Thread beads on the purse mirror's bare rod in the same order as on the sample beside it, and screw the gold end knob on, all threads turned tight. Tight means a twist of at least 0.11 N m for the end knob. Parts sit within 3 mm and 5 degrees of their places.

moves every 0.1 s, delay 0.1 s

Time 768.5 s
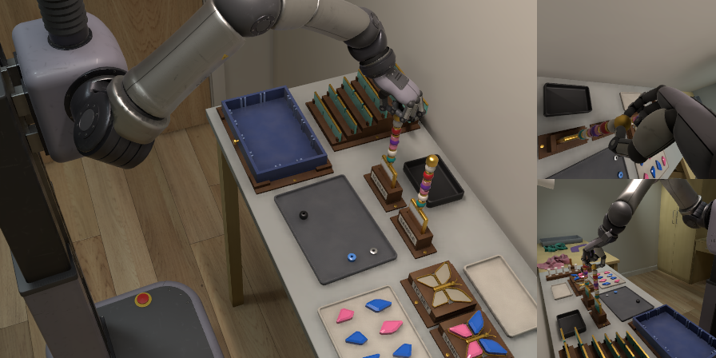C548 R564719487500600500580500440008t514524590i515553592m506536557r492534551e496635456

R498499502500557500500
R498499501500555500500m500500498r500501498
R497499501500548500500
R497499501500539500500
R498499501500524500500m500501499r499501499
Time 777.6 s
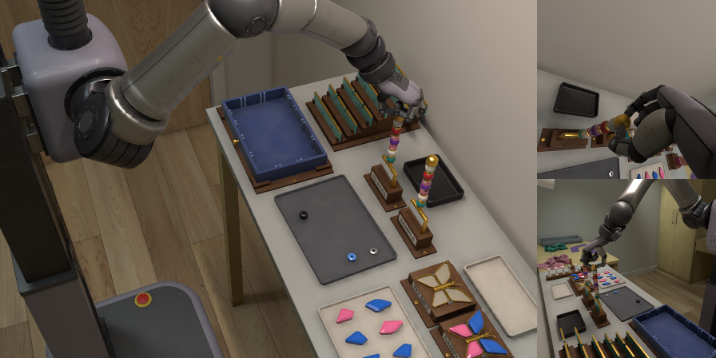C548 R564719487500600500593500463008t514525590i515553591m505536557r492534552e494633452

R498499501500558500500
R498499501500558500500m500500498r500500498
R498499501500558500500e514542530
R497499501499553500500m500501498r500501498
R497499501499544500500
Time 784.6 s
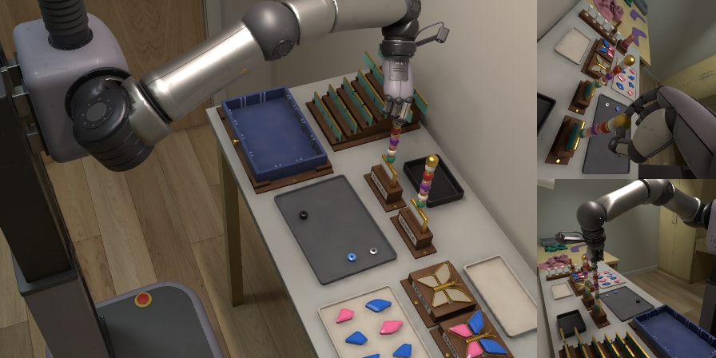C548 R564719488500600500492500400009t514524590i515554592m506537553r492534548e503658472

R500499499500460500500t500496500i500503500e485459491
R499498499500448500500i499503500
R499498499500441499500t500499500m500500502r500500501
R498498500500439500500m500500505r500500504
R499499500500438500500m500500505r500499505
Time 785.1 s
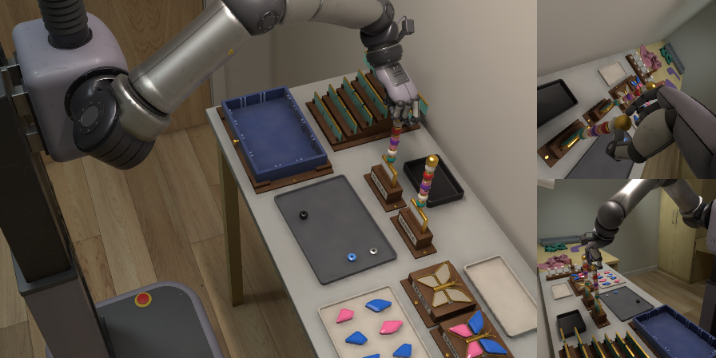C548 R564719488500600500557500418015t514520590i514558592m506537555r492534549e497643467

R499499501500440500500m500500505r500500504e490474464
R498500501500447500500m500500504r500500503
R498499501500457500500t500504500i500495499
R499499501500470500500t501505500i501494499
R499499501500482500500i501495500
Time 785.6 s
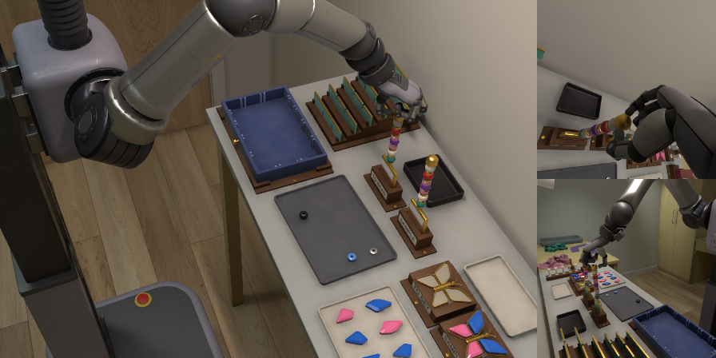C548 R564719488500600499599500485012t514521590i514556592m506537562r492534555e494632452

R499500501500491500500t500503500i500495500
R499500501500498500500t499500499i500498499
R499500501501509500500t499505497i501494496m500500498r500501498
R499500501501522500500t500510495i502490494m500500497r500500497
R499499501500539500500e498506533
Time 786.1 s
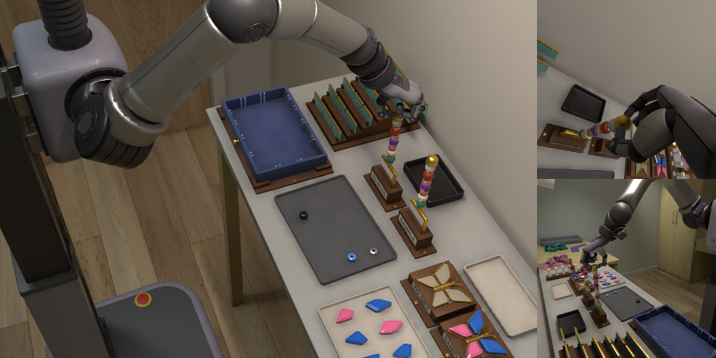C548 R564719488500600500600500490008t514523590i515553591m506537561r492534554e494632448

R499499501500552500500t501511496i502488495m500500497r500500498
R498499501499560500500r500500498
R498499502500563500500m500500497r500500498
R497500502500563500500t502511495r500500498e513538535
R497500501500561500500
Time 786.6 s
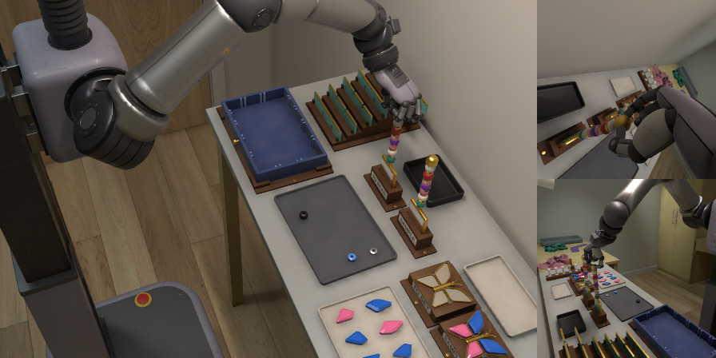C548 R564719488500600501552500414008t514524590i515553592m506537556r492534550e497642466

R497500501499554500500m500500498r500500498
R498500501499543500500
R498500501500527500500
Rm500501498r499501499
hold
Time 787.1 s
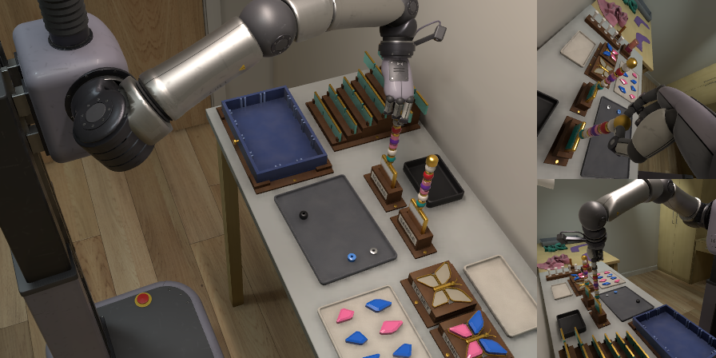C548 R564719488500600500495500400008t515524590i515553592m506537554r492534548e502657472

hold
hold
R500500500500503500500t501509496i502491495r500501499
R500501500500504500500t500503499i501497499r500501500
R500501499500493500500t500499500i500501500r500499500
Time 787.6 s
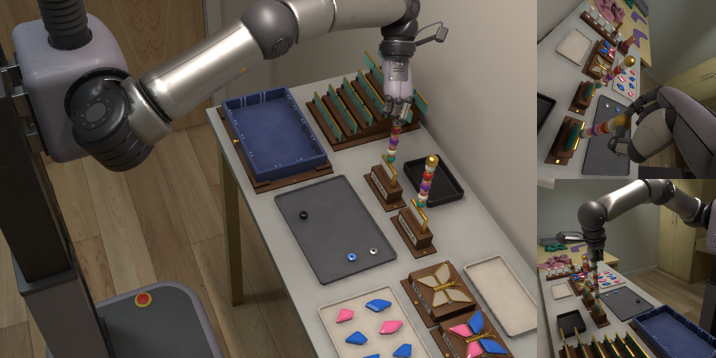C548 R564719488500600500493500400008t515524590i515553592m506538553r491535547e502658472

R500500499500478500500t500497500i500502500r500499501
R499500499500460500500t499496500i499503500e485458490
R499499499500448500500t499496500i499503500
R499498499500441500500t500498500
R499498500500439500500i500503500m500499504r500499503e483459473
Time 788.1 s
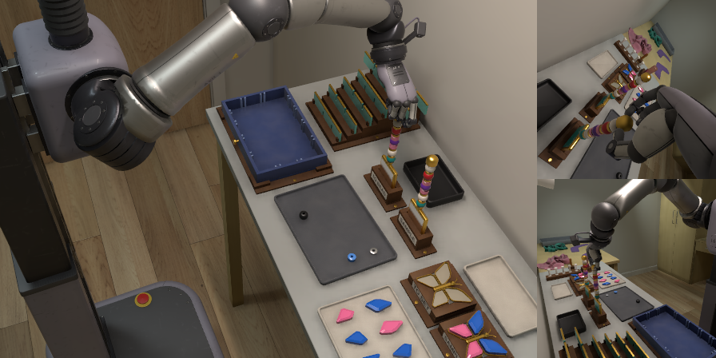C548 R564720488500600500540500408015t514520590i514557592m506538553r491535548e499647469

R499498500500439500500t500501500i500502500m500498506r500499505
R498499501500440500500m500499507
R498499501500447500500m500500505r500500504
R498500502500457500500t500504500i500495500m500501504r500500503e499489469
R499500501501471500500t500505500
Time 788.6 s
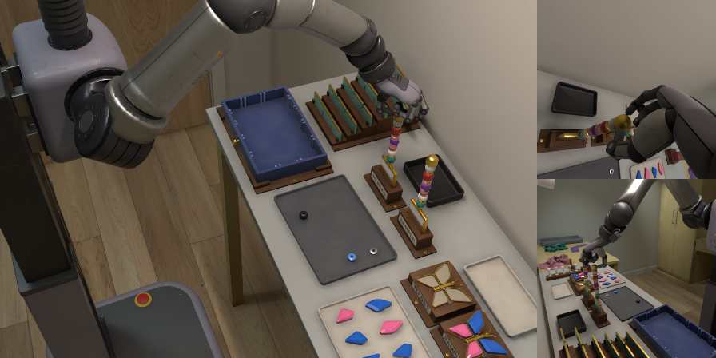C548 R564719487500600499598500480013t515521590i514558592m506536561r491534554e494632452

R499499501501482500500i501495500
R499499501500491500500i501495500
R499499501500498500500t500500499i501497498
R499499501500510500500t500505497i501493496m500500498r500501498
R499499501500522500500t501510495i502490494m500500497r501500497
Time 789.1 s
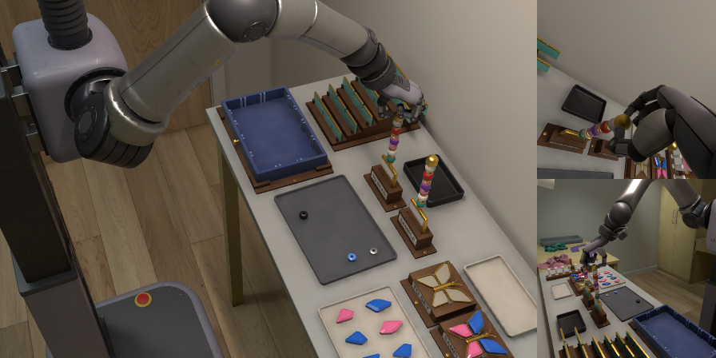C548 R564719487500600500600500495009t515523590i515553592m506537562r491534555e494631448

R499499501500538500500e498507532
R498499501500551500500t501512496i502488495m500500497r500500498
R498499501500560499500r500500498
R498499502500562500500i502488494m500500497r500500498
R498500501499563500500r500500498
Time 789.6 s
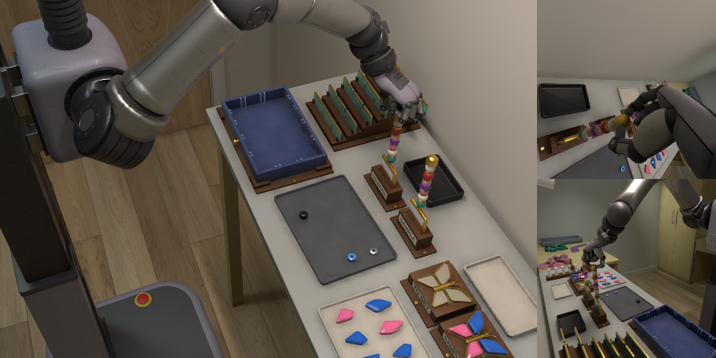C548 R564719487500600500574500433008t514524590i515553592m506537558r492534551e494636461

R498500501499561500500
R497500501499554500500t502512494m500500498r500500498
R497500501500544500500t502509496i501491495
R497500500500530500500t501503499i500497499m500500499r500501500
R498500500500516500500t500499500i500501500m500500501r500500501
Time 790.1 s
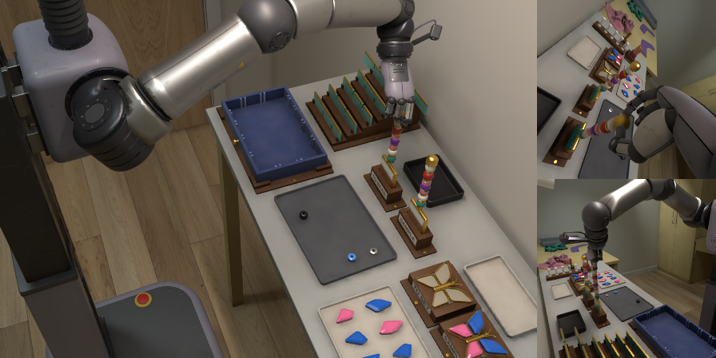C548 R564719488500600500501500400008t514524591i517553592m506537555r492534549e502654471

R499500500500496500500t499498500i499502500e497496503
R500500500500478500500t499496500i499503500
R500499499500460500500t500495500i500504500
R499498499500448500500t500498500
R498498499500441500500i499503500m500500502r500500502
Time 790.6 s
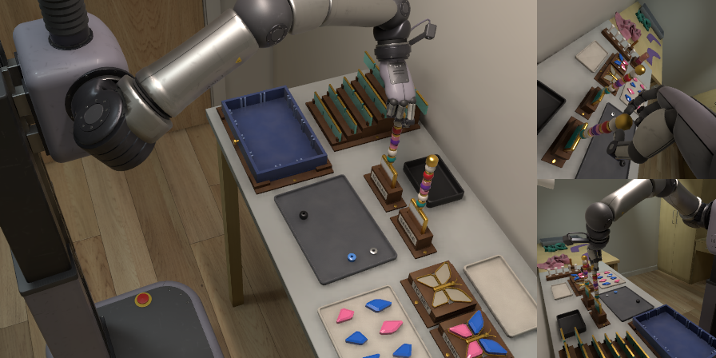C548 R564720488500600500524500403015t513519591i516557592m506537556r492534550e500652471

R498498499500439500500m500500504r500500504e483459473
R499499500500439500500i498500500m500500505r500500504
R499499501500440500500t501500500r500500503
R498500501500448500500m500500503r500500502e496482465
R498500501500457500500t501504500i500495500
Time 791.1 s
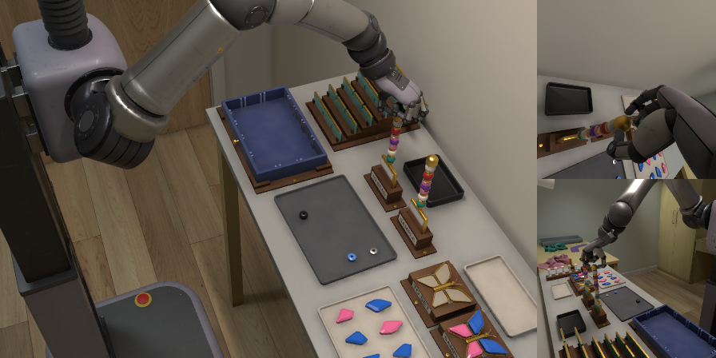C548 R564719487500600499592500460015t514520591i514559592m506537561r492534554e494634459

R499499501500471500500t501505500i501494500r500500501
R499499501501482500500i500494500
R499499501501491500500t500503500i500497500
Rt500502498i501496497m500500499
Rt500506497i502491495m500500497r500500498
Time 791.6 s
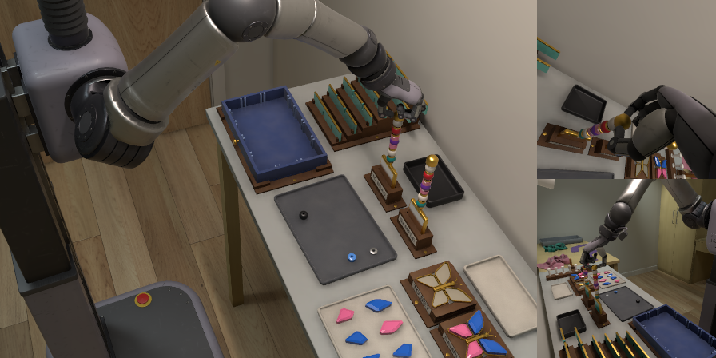C548 R564719487500600500600500496009t515524591i514554593m506537562r492534555e494631448

Rt500510495i502488493
R499499501i502490495m500500497r500500497
R499499501500502500500t501512495i502488495m500500497
R499499501499510500500r500500498
R499500502499522500500m500500497r500500498e497502522
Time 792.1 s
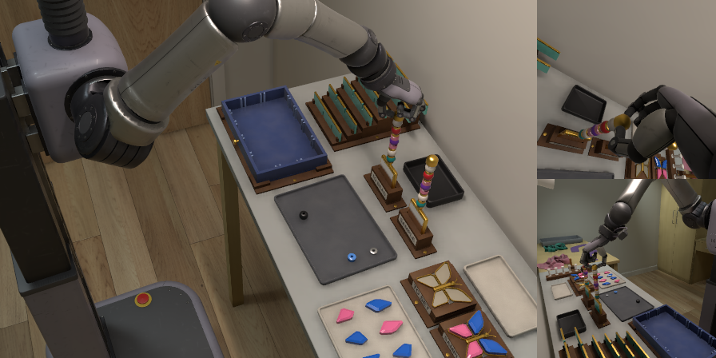C548 R564719487500600500600500495008t514524590i515552591m506537558r492534552e494631448

R499500502500538500500r500500498
R498500502500551500500
R498500502500560500500m500500498r500500498e505523541
R498500501500563500500
R497500501500563500500
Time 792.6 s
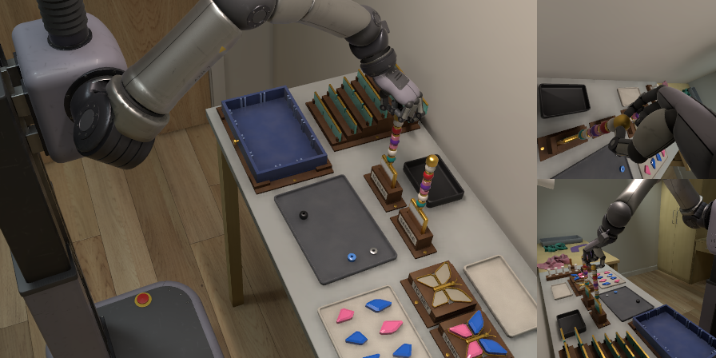C548 R564719488500600500574500433008t514524591i515552592m506537554r492534549e494636461

R497500502500561500500m500501499r500501499
R497500502499554500500
R498500501499544501500t502509496i502491496
R498500500500530501500t501503499i501497499
R499500500500516500500t500499500i500501500m500499501r500499501
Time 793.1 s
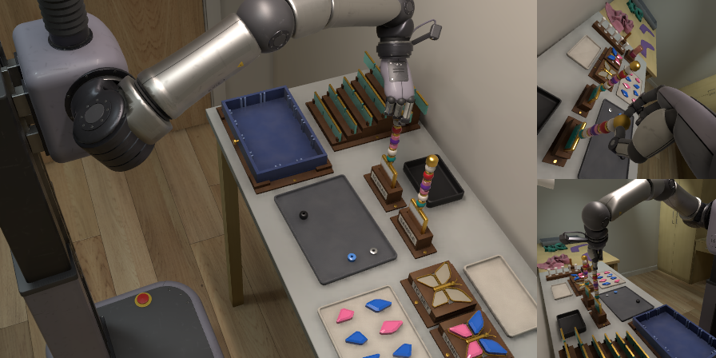C548 R564719488500600500497500400009t514524591i515552592m506538553r492535548e502657472

R499500500500497500500t499498500i499502500
R499500500500478500500t499496500i499503500e490475498
R499499499500459500500t499495500i499503500
R499498499500447499500t500497500i500503500
R499498499500440500500t501500500i499503500
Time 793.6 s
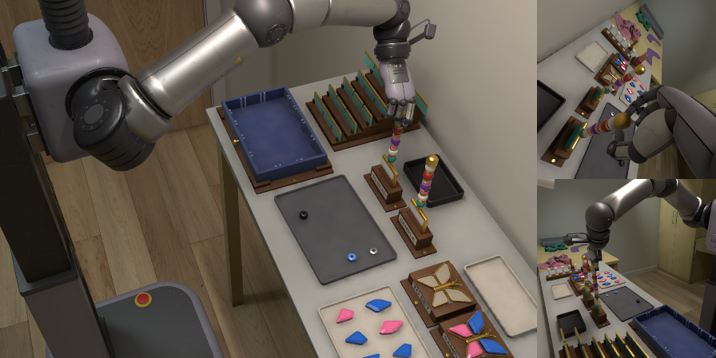C548 R564720488500600500524500403015t513519591i514557592m506537554r492534549e500652472

R499498500500438500500i500502500m500500504r500500503e483458472
R499499500500438500500t500501500m500500505r500500504
R499499501500439500500m500500505r500500505
R498500501501446501500m499500504e496482464
R498500501501456501500t501504500i501495500m499500504r500500503
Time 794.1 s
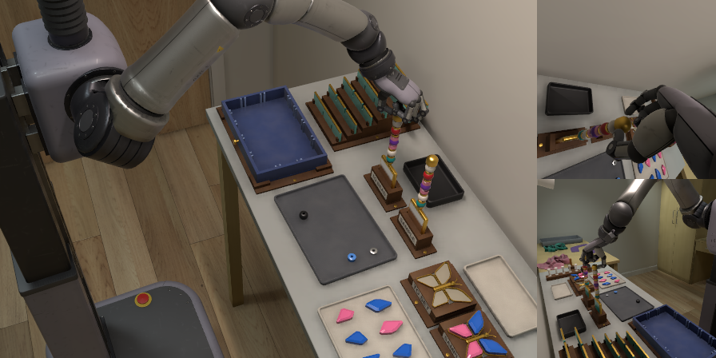C548 R564719488500600499593499462015t514520591i514559592m506537559r492534554e493634459

R499500501500470500500t501505500
R499499501500482499500i501494500m500500501
Ri500494500
R499499501500499500500t500499499i500497498
R499499501500509500500t500504497i501494496m500500498r500500498
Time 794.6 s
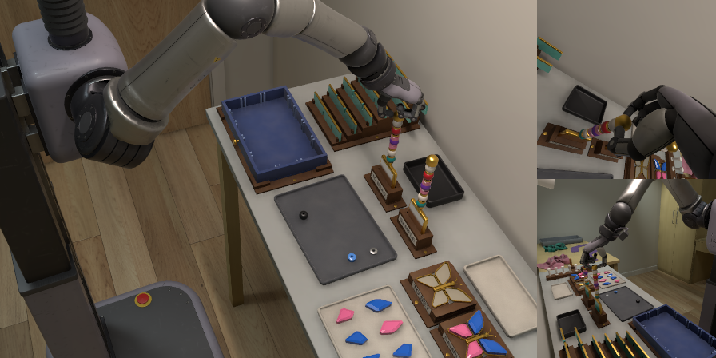C548 R564719488500600500600500498009t515523591i515553593m505536562r492534556e493631449

R499499501500522500500t501510495i502491494m500500497
R499499501500539500500t501511495i502490495r500500497
R498499501500553500500t501513495i502489495m500500497
R498499501500560500500t501511496i501490496r500500498e505523540
R498499501500563500500t501509496i501491496m500500497r500500498
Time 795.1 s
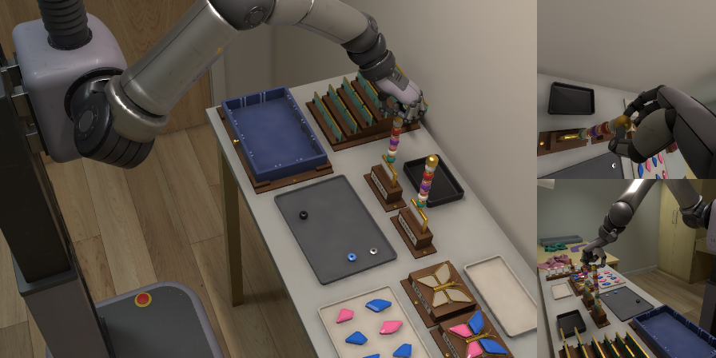C548 R564719487500600500587500450008t514524591i516552591m505537558r492534553e493633458

R498500502500564500500t502510495i501490495r500500498
R497500501500563500500t502512494i502489494m500500497r500500498
R497500501500555500500i502488494r500500498
R497500501499543500500m500500498r500500498
R498500501499527500500m500501498r500501498
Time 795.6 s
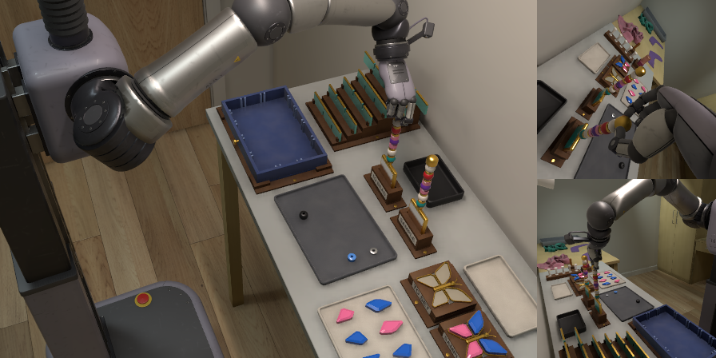C548 R564719488500600500512500401008t514524591i515552591m505537554r492534550e500650471

hold
R498500500
hold
Rr500501499
Ri502489495
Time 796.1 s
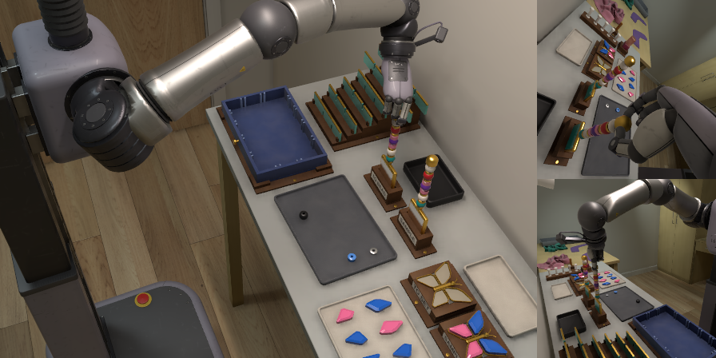C548 R564719488500600499494499400008t514524591i515552591m505538553r492535547e502658473

R500500500501501500500t501506498i501494498
R500500499501505500500t500499500i500499500r500499501
R500501499501497501500t500498500i500502500
R500501499500483500500t500497500i500503500
R500500499500464500500t500496500i500504500
R499498499500449500500i499503500
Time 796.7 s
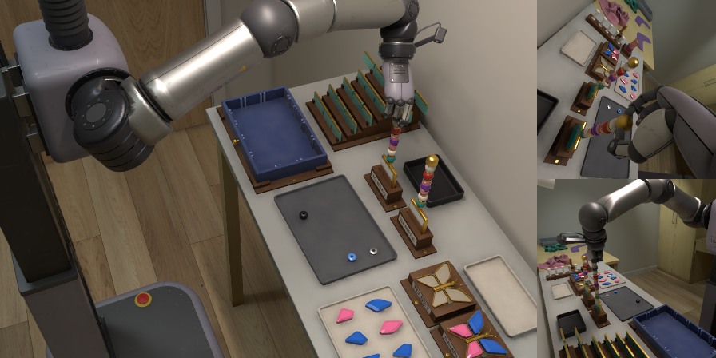C548 R564720488500600500504500400012t514521591i515555592m505538553r492535548e502657472

R499498499500440500500t500499500
R499498500500436500500i499502500m500499504r500500503
R499499500500435500500t500501500i500502500m500500505r500499505
R498499501501435500500m500500505r500499505
R498500501501441500500m500500505r500500504e495480459
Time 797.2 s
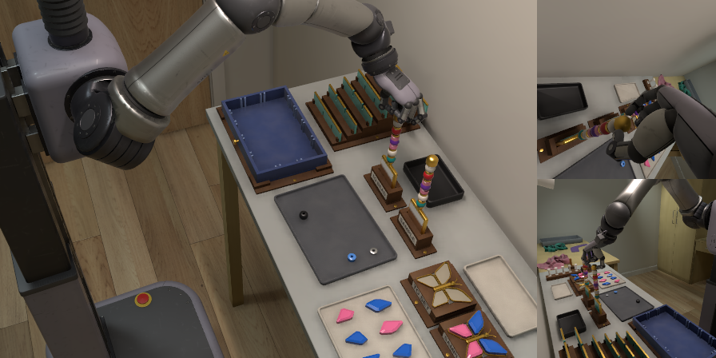C548 R565719487500600499582500443016t514519591i514559592m505537557r492534552e496637461

R498499501501450500500t501501499i500499500m500499505r500500503
R499499501500464500500t501506499i500495500
R499499502500477500500t501505500
R499500501500488500500i500495500
Rt500499500i500499500
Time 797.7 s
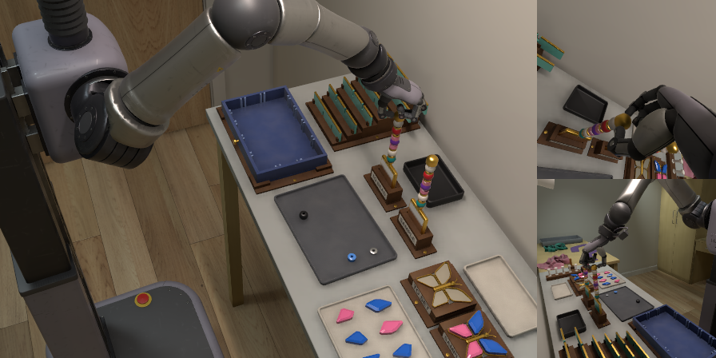C548 R564719487500600500600500502009t515524591i514555592m505536562r492534555e495632445

R499500501500505500500t500504498i501493497m500501499r500500499
R499499501500516500500t501511494i503488493m500500497r500500497
R499499501500533500500t501516492i503485491
R499499501500549500500m500500497r500500497
R498499502500561499500t503516492i502484491m500500497e501515547
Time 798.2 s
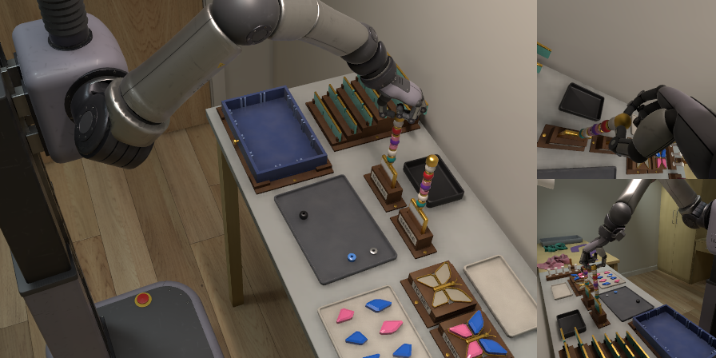C548 R564720487499600500596501471007t513525590i517553591m505536559r492534552e495633452

R498499502499565499500t504516492r500500498
R497499502499566500500m500500497r500500498
R497499501500566500500r500500498
R497499501500561500500
R498499500499552500500t503516492i503484491m500500498r500501498
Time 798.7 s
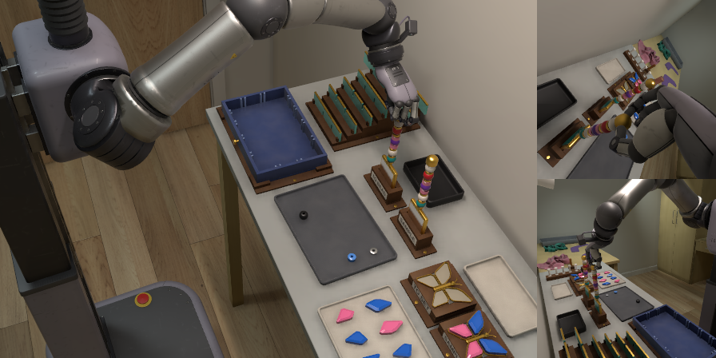C548 R564720488500600501535501406007t514525590i515553591m505536555r492534550e498644466

R498499501499537500500t501508497i501492497m500500499r500500499
R498499500500524500500t500499500i499500500m500500501r500500501
R498499500500505500500t501498500i499502500
R499499499500485500500t501497500i499503500e494483499
R499499499500465500500t500496500i499504500
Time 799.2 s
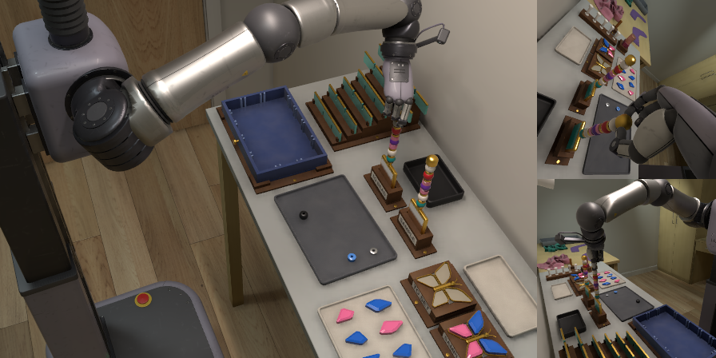C548 R564720488500600500495500400010t513523590i515555592m505536555r492534550e503659472

R499498499500450500500t500497500
R499498500500441500500m500500502r500500502
R499498500500437500500t501500500m500500504r500500504e482456472
R499499500500436500500t501500500m500500505r500500504
R499499500501436500500m500500504r500500503
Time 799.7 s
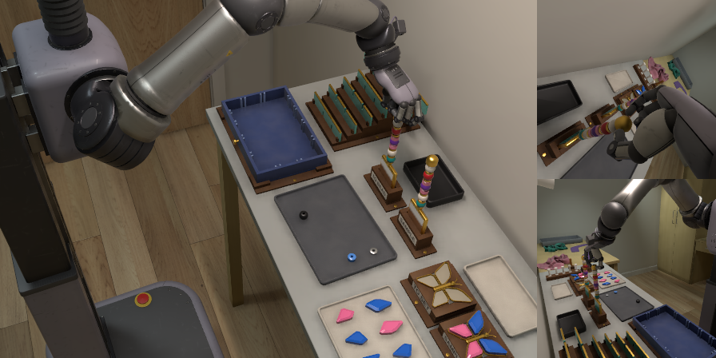C548 R565719487500600499575500434014t514520590i514558592m505536559r492534553e495637461

R498500501501442500500
R498500501501451500500e499488463
R498499502500466500500m500500501r500500501
R499499502
R499499501500494500500
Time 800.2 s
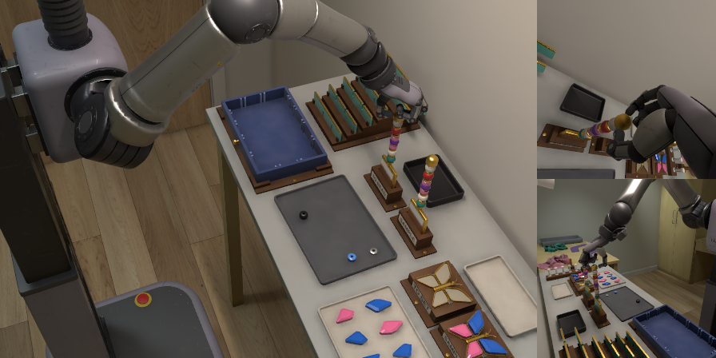C548 R564719487500600500600500494014t514520590i514558592m505536562r492534555e495632448

hold
hold
R499499501500499500500
R500499501500494500500
R500499501500489500500
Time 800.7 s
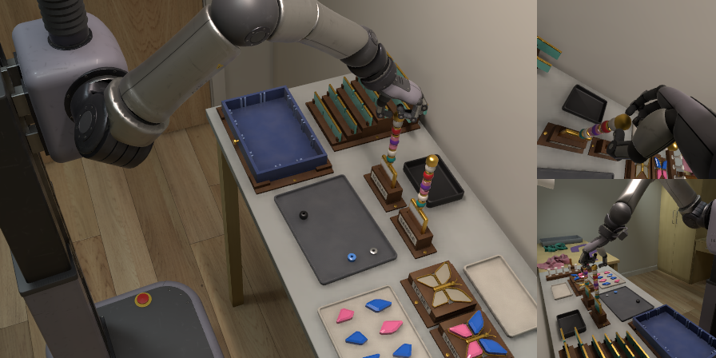C548 R564719488500600500600500497014t514520590i514558592m505536562r492534555e495632447

R500500500500490500500
hold
hold
Rt501504500i501495500
Rt501505500
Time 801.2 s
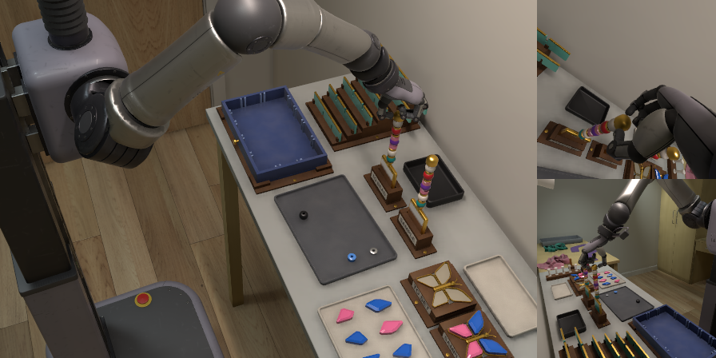C548 R565720487500600500600500508014t514520590i514558592m505536562r492534555e496633443

Ri501495500
Rt500501500i500495500
Rt500506497i501492496m500500499r500500499
Rt501515492i503484490m500500497r500500497
Rt503522487i505480485
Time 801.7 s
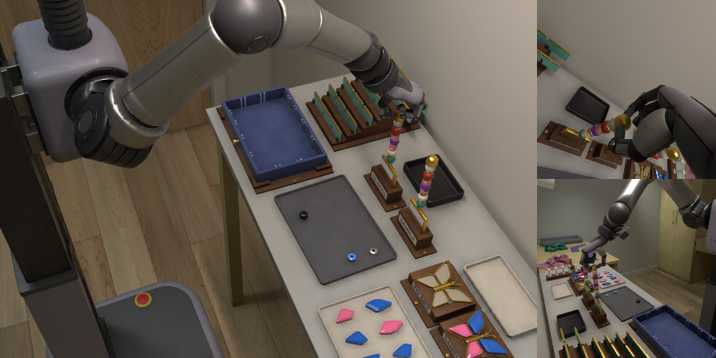C548 R565720487500600500600500508008t514524590i515552592m505536561r492534555e496633443

Rt503522488m500500497r500500498
Rt503524487i504478485m500500497r500500498
Rr500500498
R499499501t503523486m500500497r500500498
hold
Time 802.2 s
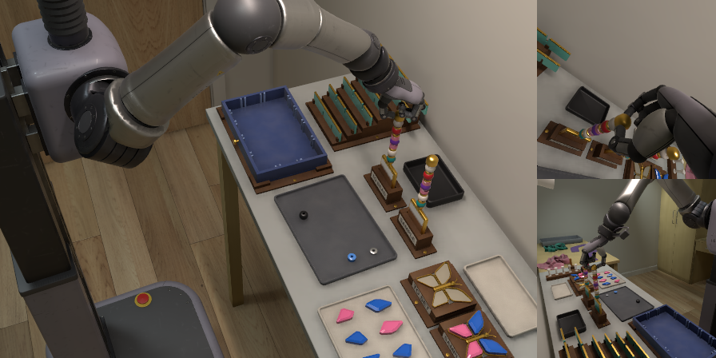C548 R565720487500600500600500508007t515525591i515553592m505536556r492534551e496633443

R499499501500502499500i505477484m500500498r500500498
R499499501500510500500
R499499501500522500500i505477483m500501498r500501498
R499499501500539500500e496503535
R499499501500554500500
R498500501500562500500
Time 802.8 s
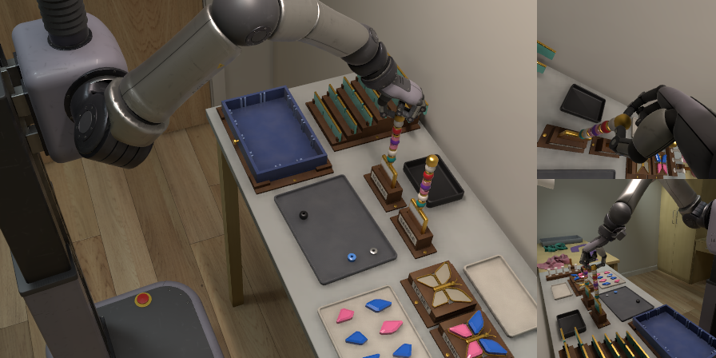C548 R565719487500600500599501484007t514525591i515553592m505537553r492535548e495633450

R498500501499565500500r500501499
R498500501499565500500e512536539
R498500501499564500500
R497500501500556500500
R497500501500545500500
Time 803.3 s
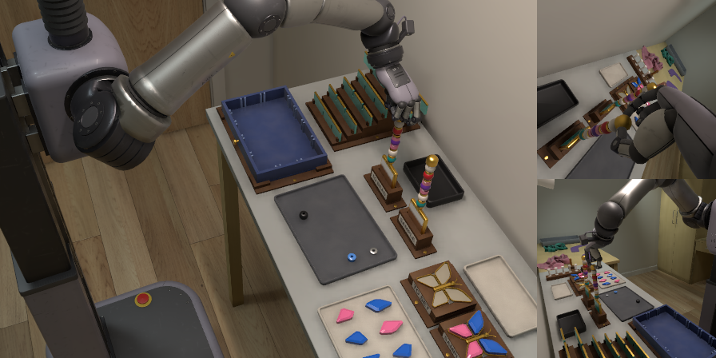C548 R565719488500600500542500409007t512525591i515553592m505537553r492536547e498645467

R498499500500528500500
hold
R499499500500504500500
hold
Rt508523485
